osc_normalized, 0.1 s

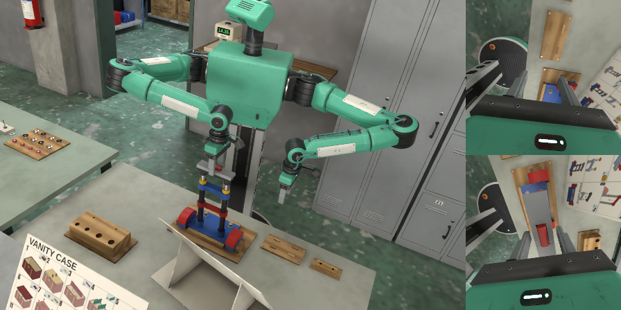R 465 -2 348, 0 0 -100, 98 -22 0, 50. L 387 259 241, 0 -1 -100, 98 -21 0, 60. Base. Camera 1537 269 1141, -82 -16 -55, -26 96 10

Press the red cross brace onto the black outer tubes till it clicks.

[0.002, 0.002, 0.018, 0.000, 0.000, 0.000, 0.09, 0.002, 0.000, -0.001, 0.000, 0.000, 0.000, -0.09, 0.000, 0.000, 0.000]
